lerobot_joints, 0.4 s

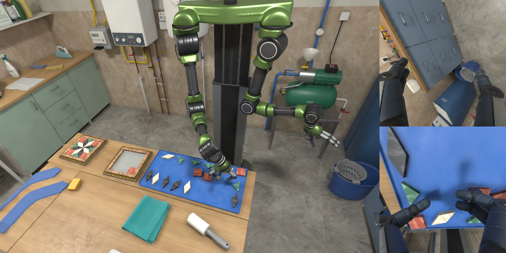R joints -28 16 81 36 -80 114, 509 75 902, 0 -1 -100, 4 -100 1, 43, tips 0 -30 129, 12 30 130, -12 30 131. L joints 74 -18 124 -12 -100 -15, 156 585 951, 17 68 -71, -48 -58 -66, 126, tips 0 75 145, 12 -74 147, -12 -74 147. Torso joints 728. Base. Camera 1182 211 1874, -70 -30 -65, -32 94 -9
{"right_j1.pos": -27.7, "right_j2.pos": 16.2, "right_j3.pos": 81.2, "right_j4.pos": 35.8, "right_j5.pos": -80.1, "right_j6.pos": 114.3, "right_grip.pos": 34, "right_thumb_x.pos": 0.0, "right_thumb_y.pos": -30.1, "right_thumb_z.pos": 129.1, "right_index_x.pos": 11.5, "right_index_y.pos": 29.8, "right_index_z.pos": 130.5, "right_middle_x.pos": -11.5, "right_middle_y.pos": 29.6, "right_middle_z.pos": 131.2, "left_j1.pos": 74.4, "left_j2.pos": -17.6, "left_j3.pos": 123.5, "left_j4.pos": -12.3, "left_j5.pos": -99.9, "left_j6.pos": -15.4, "left_grip.pos": 100, "left_thumb_x.pos": 0.0, "left_thumb_y.pos": 75.2, "left_thumb_z.pos": 145.4, "left_index_x.pos": 11.5, "left_index_y.pos": -74.1, "left_index_z.pos": 146.5, "left_middle_x.pos": -11.5, "left_middle_y.pos": -74.1, "left_middle_z.pos": 146.5, "t1.pos": 727.6, "forward.pos": 0.0, "left.pos": 0.0, "turn_left.pos": 0.0}

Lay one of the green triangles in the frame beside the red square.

{"right_j1.pos": -35.3, "right_j2.pos": 21.9, "right_j3.pos": 69.3, "right_j4.pos": 35.2, "right_j5.pos": -70.9, "right_j6.pos": 116.6, "right_grip.pos": 34, "right_thumb_x.pos": 0.0, "right_thumb_y.pos": -29.6, "right_thumb_z.pos": 129.1, "right_index_x.pos": 11.5, "right_index_y.pos": 29.9, "right_index_z.pos": 130.4, "right_middle_x.pos": -11.5, "right_middle_y.pos": 29.8, "right_middle_z.pos": 131.1, "left_j1.pos": 74.5, "left_j2.pos": -17.7, "left_j3.pos": 123.6, "left_j4.pos": -12.3, "left_j5.pos": -99.9, "left_j6.pos": -15.4, "left_grip.pos": 100, "left_thumb_x.pos": 0.0, "left_thumb_y.pos": 75.2, "left_thumb_z.pos": 145.4, "left_index_x.pos": 11.5, "left_index_y.pos": -74.1, "left_index_z.pos": 146.5, "left_middle_x.pos": -11.5, "left_middle_y.pos": -74.1, "left_middle_z.pos": 146.5, "t1.pos": 727.6, "forward.pos": 0.0, "left.pos": 0.1, "turn_left.pos": 0.0}
